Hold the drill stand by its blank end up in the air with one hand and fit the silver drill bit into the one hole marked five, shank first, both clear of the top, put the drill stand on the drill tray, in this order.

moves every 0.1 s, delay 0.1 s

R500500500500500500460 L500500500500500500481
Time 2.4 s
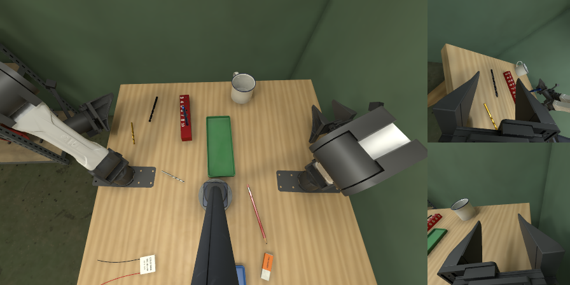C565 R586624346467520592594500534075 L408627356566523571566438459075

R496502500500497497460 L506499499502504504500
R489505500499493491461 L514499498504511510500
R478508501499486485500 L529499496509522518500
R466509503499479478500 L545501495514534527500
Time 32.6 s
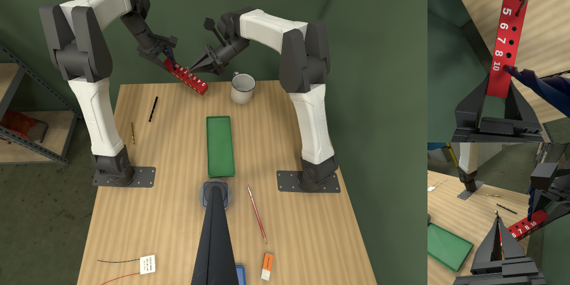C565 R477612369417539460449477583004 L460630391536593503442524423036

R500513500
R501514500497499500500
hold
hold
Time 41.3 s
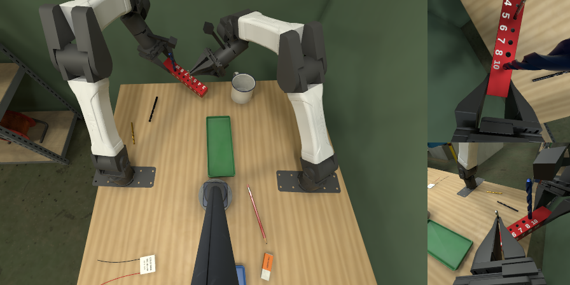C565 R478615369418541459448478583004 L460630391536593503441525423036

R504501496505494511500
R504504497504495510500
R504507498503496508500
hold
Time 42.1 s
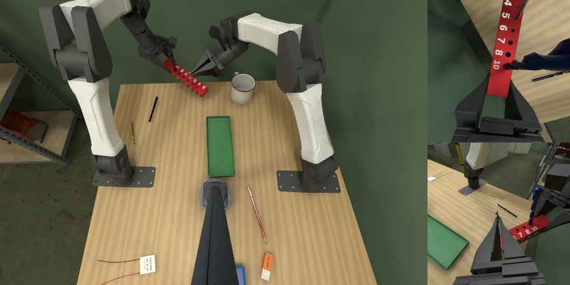C565 R479615367417535457446465576004 L460630391536593503441525423036

R501513504500501497500
R501511504500501497500
hold
R501510503
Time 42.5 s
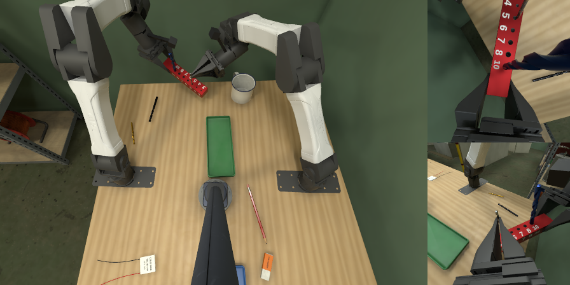C565 R479616367417536457445466576004 L460630391536593503441525423036

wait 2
L515471492502501488500
R501510503
L514471492502502488500
L514471492
R501510503500501498500 L514471493503503488500
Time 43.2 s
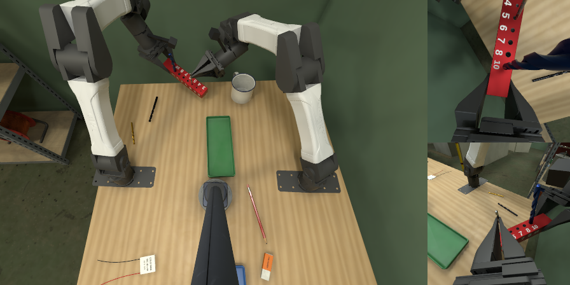C565 R479616367417536457445465576004 L459630391536593502440525424036

hold
R501510503
R501510503
hold
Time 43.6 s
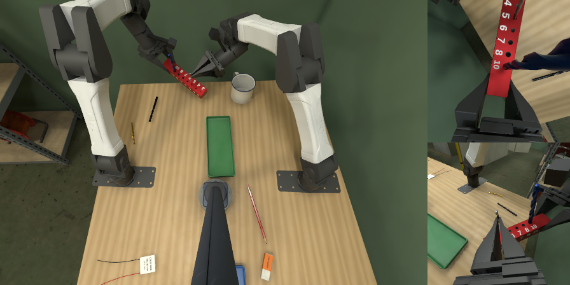C565 R479616368417536457445464576004 L459631391536593503439525425036

R501510503500501498500
hold
hold
R502510502499501497500
R503510501498501496500
R503510500497501496500
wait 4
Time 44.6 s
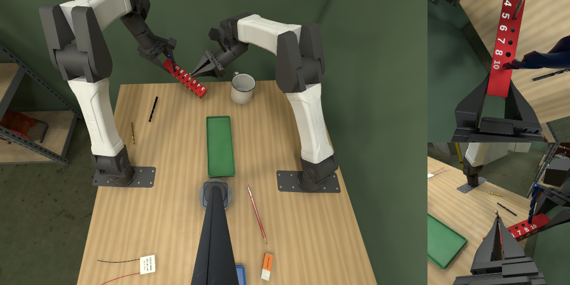C565 R479617368417537458445464576004 L459631391536593503439526425036

R502510502499501497500
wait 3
L515470493
hold
R503510500498501496500
hold
R503510500497501496500
hold
L515471493502501488500
R502509501498501497500
R501509502499501497500 L515470493
R501509503500501498500
hold
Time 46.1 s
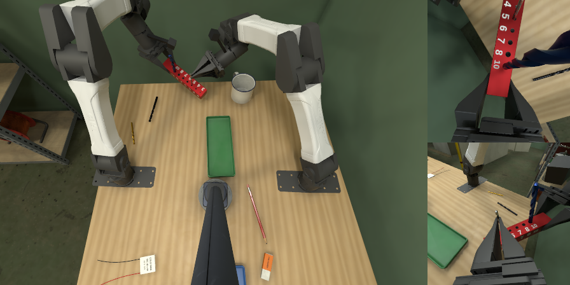C565 R479617368417537458445465576004 L459631391536593503438526426036

hold
L515471493
L515470493501500488500
R502509502499500497500
hold
L516470493
hold
R501508503
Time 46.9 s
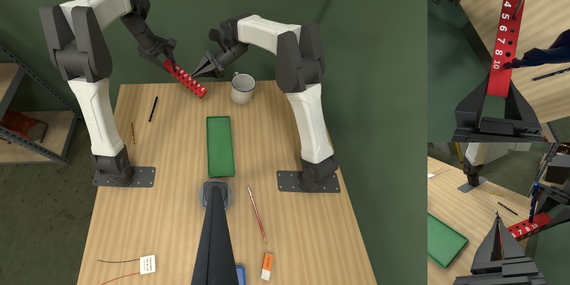C565 R479617367418537457445465576004 L459631391536593503438526426036

L515470493501499488500
L515470494
R501508503501500499500 L515470494500498488500
R501508503502500499500 L515470494500497488500
hold
R501509503503500499500 L516470494500497488500
L516469494500497488500
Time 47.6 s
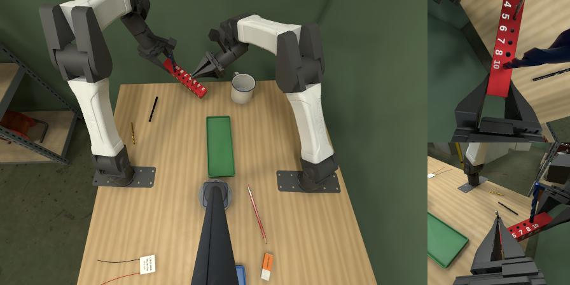C565 R479617367418537457445465576004 L459631391536593503439526425036

R502509503503499500500
R502509503
hold
L515470493501499488500
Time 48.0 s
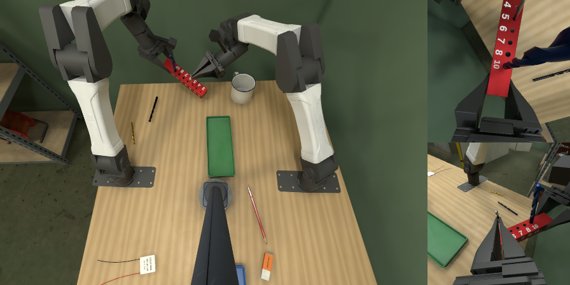C565 R479617367418538457445463575004 L460630391536593503440525424036

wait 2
R501509504501501498500 L515470493
R500509505
hold
R501509505501501498500
hold
R501509505501501498500
hold
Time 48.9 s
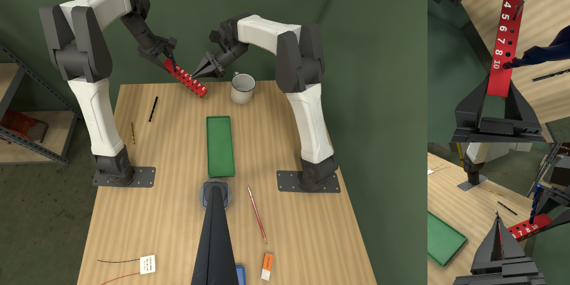C565 R479618367418538458444462574004 L460630391536593503440525424036

hold
R501509505501501498500
hold
R501509505
R501509505501501498500
hold
R501510505502501498500
hold
R501510505
hold
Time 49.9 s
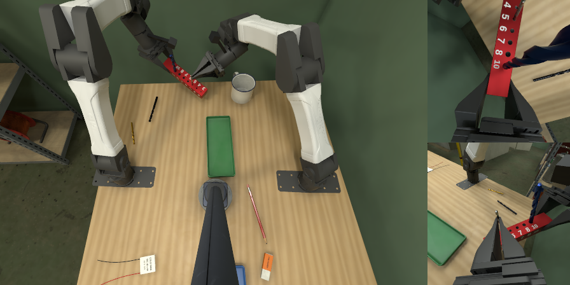C565 R479618368418539458444461573004 L460630391536593503440526424036

R501510504
R501511504500501498500
hold
hold
R501512504
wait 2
R501511504
hold
R500509504499500500500
hold
R500508505499500501500
R500507505498500502500
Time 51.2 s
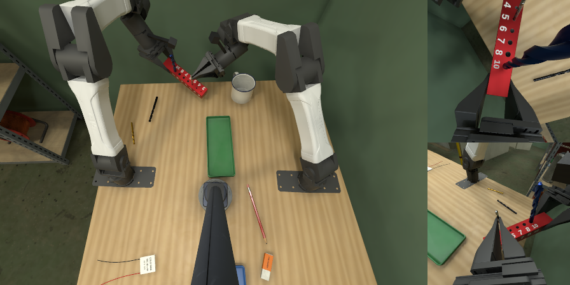C565 R479619368418539458444461573004 L460630391536593503440526424036

hold
R500504505498501503500
R500504505
R500505505497501503500
hold
R501506505
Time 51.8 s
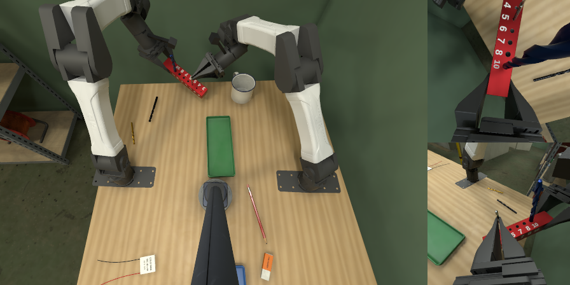C565 R479620368418539458445461574004 L460630391536593503440526424036

R501507505497501503500
hold
hold
hold
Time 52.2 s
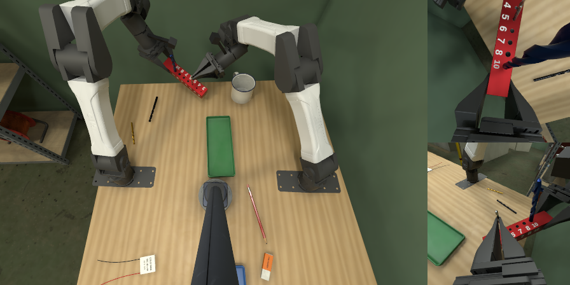C565 R479620369417537458445461574004 L460630391536593504440526424036

R500508504
R500510504497500502500
hold
R500511504
R500509504
R500508504
